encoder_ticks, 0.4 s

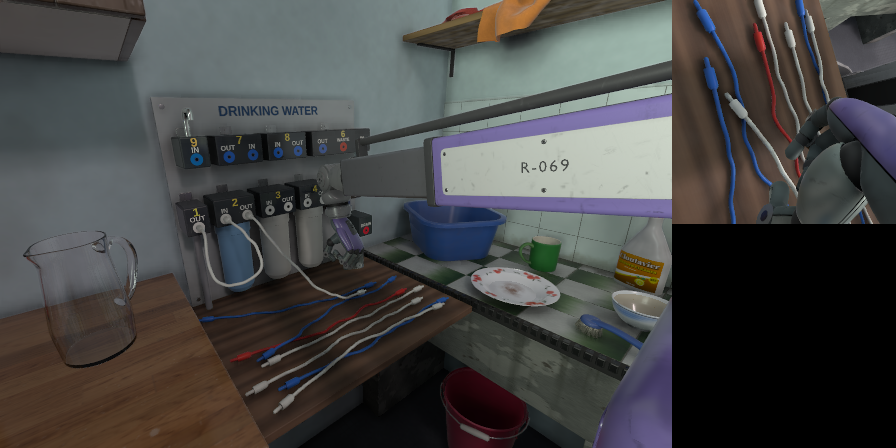R joints 6 81 227 0 -94 141, 727 -65 107, 31 35 -88, -79 -42 -44, 9, tips 17 28 104, 17 68 105, 6 36 87, -9 32 79, -18 32 70. Torso joints 708. Base. Camera 128 370 462, 77 -56 -31, -60 -80 -3
2120,2968,227,2050,976,3650,9,17,28,104,17,68,105,6,36,87,-9,32,79,-18,32,70,708,0,0,2048

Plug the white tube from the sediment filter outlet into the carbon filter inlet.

2097,2917,249,1887,940,3819,9,17,28,104,17,68,105,6,36,87,-9,31,78,-18,32,71,708,0,0,2048
